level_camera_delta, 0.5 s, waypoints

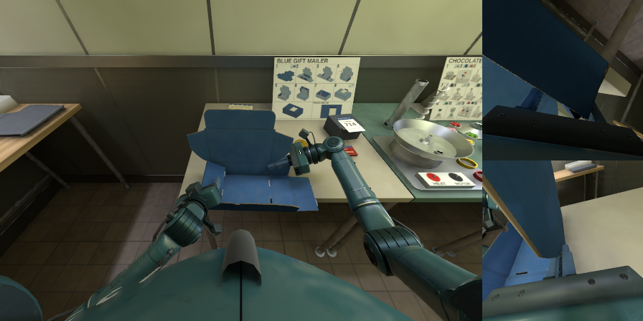R 107 455 420, -92 40 1, 0 -1 100, 2. L -109 457 337, 5 48 88, -92 36 -14, 64. Base. Head 0 46. Camera 515, 0 72 70, 100 0 0

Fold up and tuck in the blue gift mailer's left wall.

R499505500497499499498 L498497498530492479510 B500500500
